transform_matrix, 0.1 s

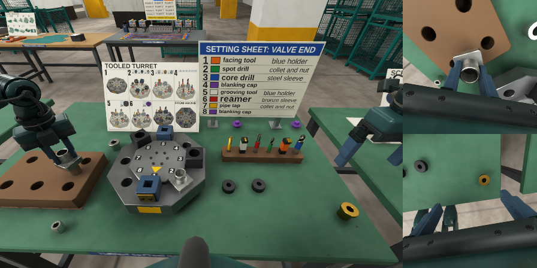R 352 -370 224, 0 0 -100, 0 -100 0, 110. L 471 387 129, -1 0 -100, 62 -78 -1, 31. Base. Head -2 40. Camera 114 -3 507, 76 -2 -64, -3 -100 0
right matrix: 1.000 0.000 0.000 0.352 0.000 -1.000 0.000 -0.370 0.000 0.000 -1.000 0.224; gripper: 0.110
left matrix: 0.783 0.622 -0.007 0.471 0.622 -0.783 0.003 0.387 -0.004 -0.007 -1.000 0.129; gripper: 0.031
base: 0.000 0.000 0.000
head: -0.030 0.701

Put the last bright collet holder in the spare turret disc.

right matrix: 1.000 0.000 0.000 0.352 0.000 -1.000 0.000 -0.370 0.000 0.000 -1.000 0.225
left matrix: 0.783 0.622 -0.006 0.470 0.622 -0.783 0.003 0.387 -0.003 -0.006 -1.000 0.146; gripper: 0.000
